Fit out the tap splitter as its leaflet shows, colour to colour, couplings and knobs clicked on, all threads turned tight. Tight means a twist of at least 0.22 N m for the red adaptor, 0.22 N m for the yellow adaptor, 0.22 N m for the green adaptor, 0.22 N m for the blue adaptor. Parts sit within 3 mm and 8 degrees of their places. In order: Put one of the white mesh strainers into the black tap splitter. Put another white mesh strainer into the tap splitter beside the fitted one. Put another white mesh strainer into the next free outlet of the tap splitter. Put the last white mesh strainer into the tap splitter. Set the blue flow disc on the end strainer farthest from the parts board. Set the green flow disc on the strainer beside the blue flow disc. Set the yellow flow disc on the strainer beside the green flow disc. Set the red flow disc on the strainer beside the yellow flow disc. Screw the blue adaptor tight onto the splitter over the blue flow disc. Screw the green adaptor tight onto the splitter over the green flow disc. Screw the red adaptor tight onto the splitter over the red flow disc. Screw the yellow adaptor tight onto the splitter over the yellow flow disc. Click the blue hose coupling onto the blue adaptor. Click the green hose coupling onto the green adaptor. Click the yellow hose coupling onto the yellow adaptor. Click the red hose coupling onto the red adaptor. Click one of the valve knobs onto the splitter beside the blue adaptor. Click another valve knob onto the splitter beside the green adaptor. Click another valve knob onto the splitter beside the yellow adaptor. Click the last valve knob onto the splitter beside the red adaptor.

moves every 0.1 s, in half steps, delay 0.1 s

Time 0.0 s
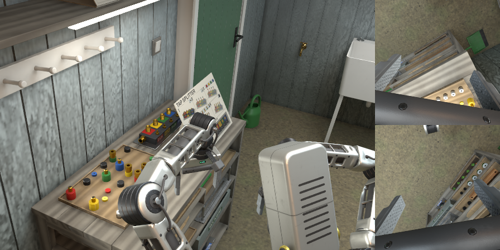C531 R581704473500600500406500467110e652661477 L516682467500600500406500467110e483641404

hold
R500496500 L500496500
R500488500e500488500 L500488500e500488500
R500476500e500474500 L500476500e500474500
R500466500e500464500 L500466500e500464500
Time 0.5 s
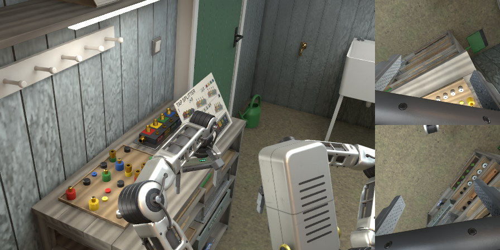C531 R581702473500600500406500467110e652660477 L516680467500600500406500467110e483640404

R500456500e500460500 L500456500e500460500
R500448500e498456499 L500448500e502456501
R500450500e498456499 L500450500e502456501
R500456500e500458500 L500456500e500458500
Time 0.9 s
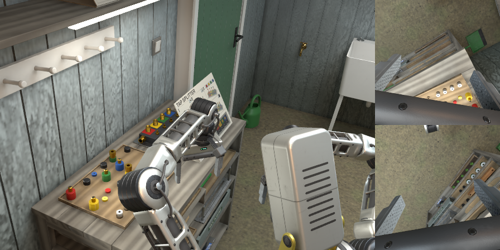C531 R581693473500600500406500467110e652651477 L516671467500600500406500467110e484631404

R500460500e500458500 L500460500e500458500
R500460500e500458500 L500460500e500458500
R500460500e500458500 L500460500e500458500
R500458500e500458500 L500458500e500458500
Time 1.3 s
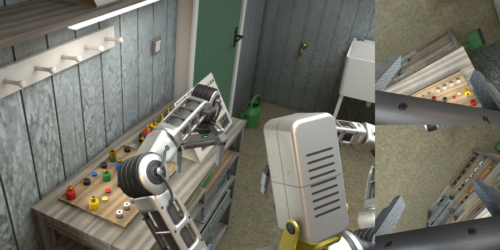C531 R581684473500600500406500467110e652641476 L516662467500600500406500467110e484621404

R500458500e500458500 L500458500e500458500
R500460500e500458500 L500460500e500458500
R500460500e500458500 L500460500e500458500
R500458500e500458500 L500458500e500458500
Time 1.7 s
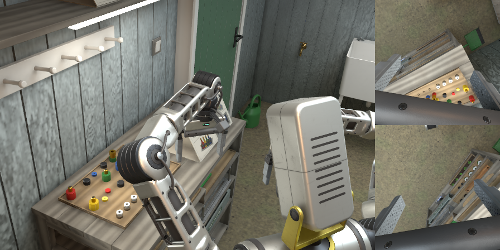C531 R581673473500600500406500467110e652632476 L516652467500600500406500467110e484612404

R500458500e500458500 L500458500e500458500
R500460500e500460500 L500460500e500460500
R500462500e500462500 L500462500e500462500
R500468500e499464502 L500468500e498462499
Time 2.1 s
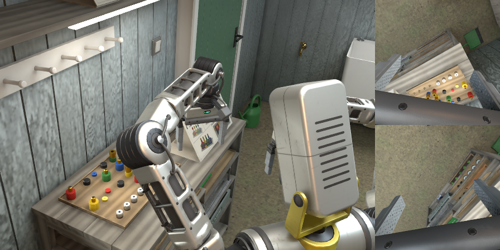C531 R581664473500600500406500467110e652623476 L516642467500600500406500467110e484603404

R500478500e501468503 L500478500e496466500
R500490500 L500490500
hold
hold
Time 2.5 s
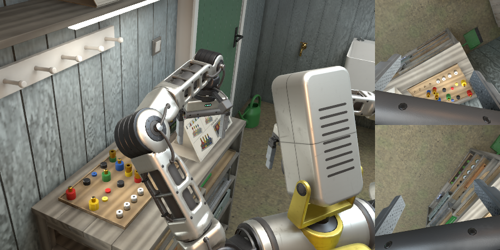C531 R581660473500600500406500467110e652617477 L516639467500600500406500467110e483596404

hold
hold
hold
B503500495
B509500485
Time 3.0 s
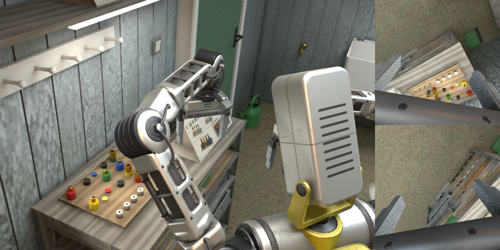C531 R581660473500600500405500467110e652617477 L516639467500600500406500467110e483597404

B516500473
B523499461
B530498451
R502500501 L503500503 B535498442
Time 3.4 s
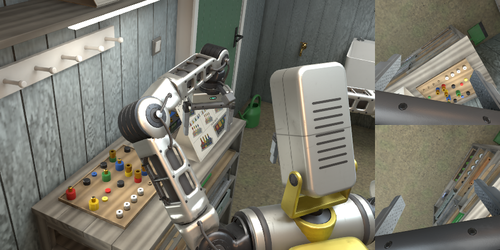C531 R586660480500600500403500476110e657617477 L522638480500600500403500476110e483597417

B539498435
R502500501 B542498429
B544497425
B545497424
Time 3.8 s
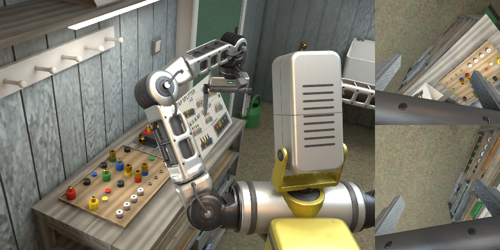C531 R601660494500600500400500497110e669617477 L538638507500600500400500497110e487597452

B545497425
B543497427
B540497432
B536497438
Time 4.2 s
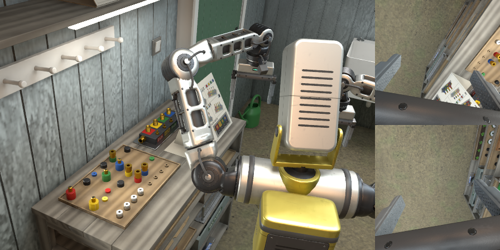C531 R618660505500600500401500517110e682617473 L559639530500600500401500517110e500597491

B531498447
B526499456
B520500467
B512500479
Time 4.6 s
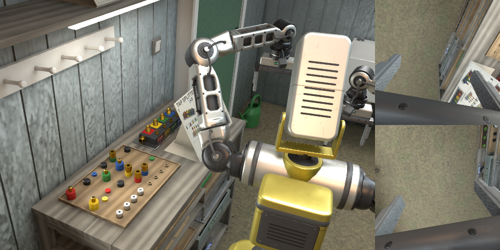C531 R635660510500600500406500534110e692617468 L581639546500600500406500534110e515597517

B505500492
R498498498 L495498497 B504500500
B510500503
B519500505
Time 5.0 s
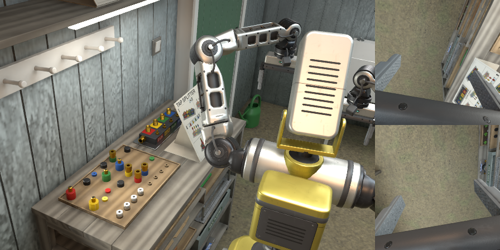C531 R637660511500600500407500537110e694617468 L584638548500600500407500537110e518597522

B528500507
R501502504 B536500508
B543500510
B549501512
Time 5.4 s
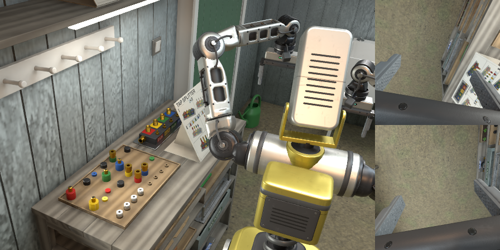C531 R641660525500600500406500535110e697617481 L587638561500600500406500534110e521597532

B554501513
B559501514
B563501515
B566501516
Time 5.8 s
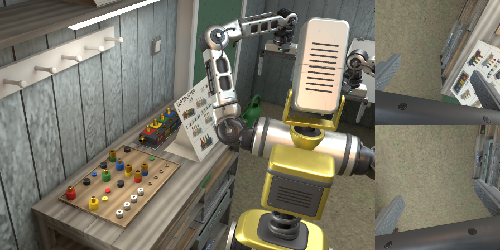C531 R645660547500600500405500531110e704617507 L590638581500600500405500531110e526597551

B568501517
B570501517
B570501517
B569501517
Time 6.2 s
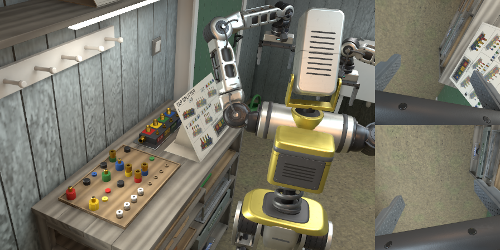C531 R650660579500600500404500526110e711617542 L594638610500600500403500526110e531597577

B567501517
B564501516
B560501514
B555501513
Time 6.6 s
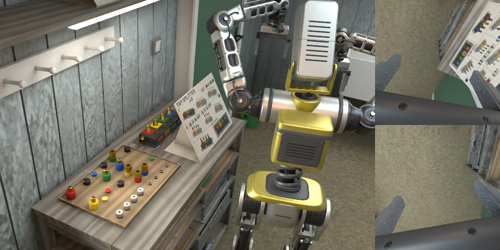C531 R654660614500600500402500521110e716617576 L596638642500600500402500521110e535597602

B550500512
B544500511
B537500509
B530501508
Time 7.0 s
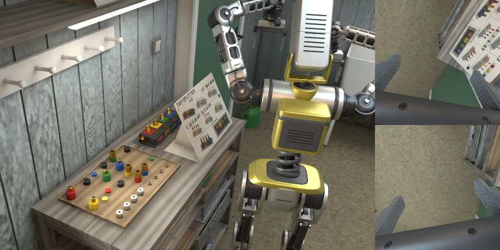C531 R656660637500600500401500517110e719617602 L596639662500600500401500517110e537597621

B522500506
B514500503
hold
B501500502
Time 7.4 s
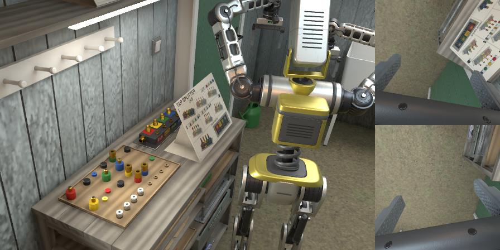C531 R656660646500600500401500516110e720617615 L596639671500600500401500516110e537597630

B500500506
B500500510
B500500513
B500500517
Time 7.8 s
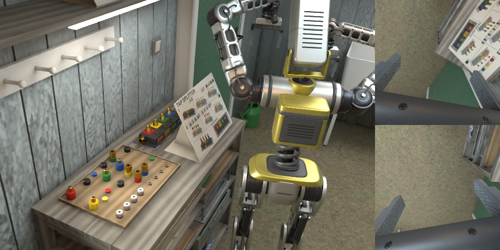C531 R654660646500600500401500514110e720617616 L594638670500600500401500514110e536597629

B501500522
B501500526
B500500530
B500500533
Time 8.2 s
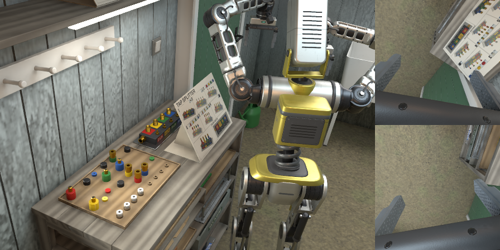C531 R649660649500600500400500507110e716617623 L587638668500600500400500507110e533597624

L498500498 B500500537
B500500541
B500500544
R498500500 B500500547
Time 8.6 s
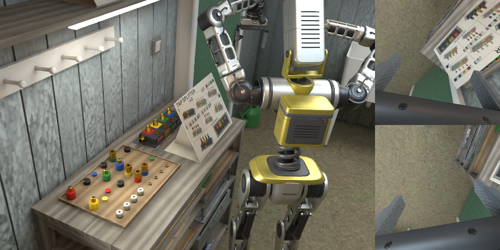C531 R639660653500600500400500495110e710617634 L576639664500600500400500495110e527597614

B500500551
B500500555
B500500558
B500500560
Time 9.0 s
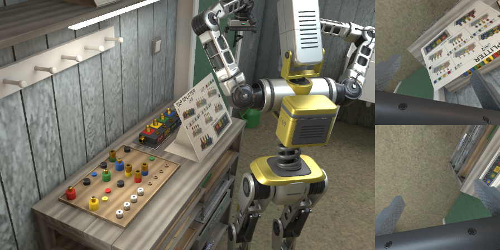C531 R628660655500600500402500481110e699617649 L563638658500600500402500481110e521597600

R500500500 B500500563
B500500566
B500500569
B500500571
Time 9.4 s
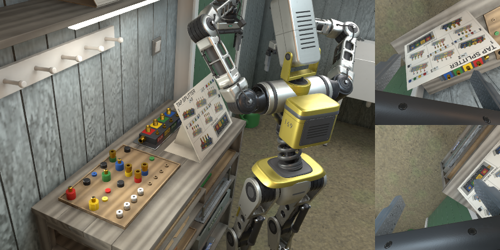C531 R609660656500600500408500460110e682617663 L545638644500600500408500460110e517597582

B500500573
B500500575
B500500578
L500500497 B500500579
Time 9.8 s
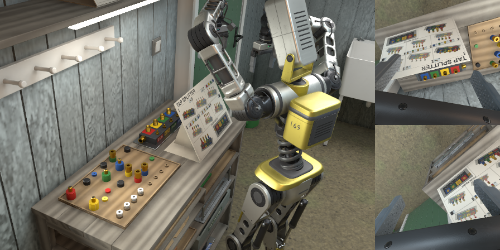C531 R590660653500600500420500440110e660617676 L530638627500600500420500440110e518597560

B500500581
B500500582
B500500583
B500500584
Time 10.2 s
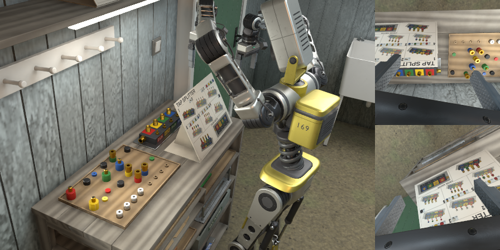C531 R570660644500600500437500422110e632617684 L519639604500600500437500422110e523597536

B500500585
B500500586
B500500586
B500500586
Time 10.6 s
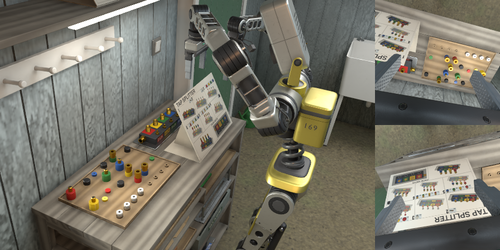C531 R553660630500600500460500408110e602617685 L514639578500600500460500408110e535597513

B500500586
B500500586
B500500586
B500500586
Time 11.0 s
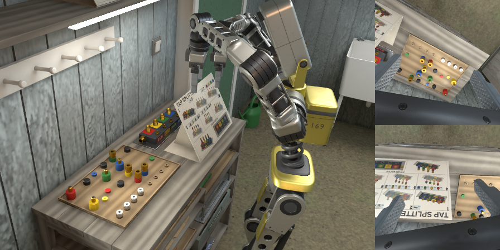C531 R539660611500600500485500401110e573617678 L516639551500600500485500401110e553597495

B500500585
B500500583
B500500582
B500500581
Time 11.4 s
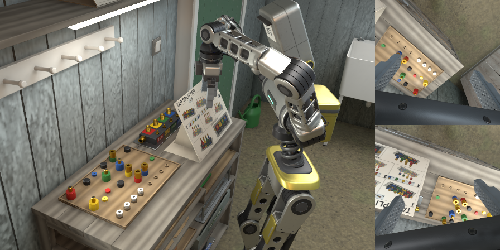C531 R531660591500600500511500401110e547617663 L524639526500600500511500401110e575597481

B500500580
B500500578
B500500576
B500500575
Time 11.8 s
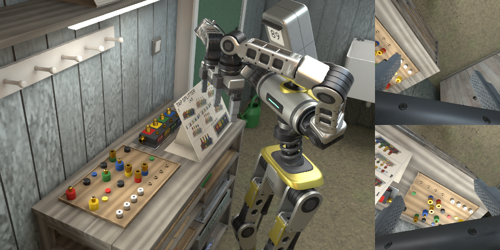C531 R529660572500600500532500405110e526617644 L536639508500600500532500405110e598597474

B500500573
B500500570
B500500567
B500500564
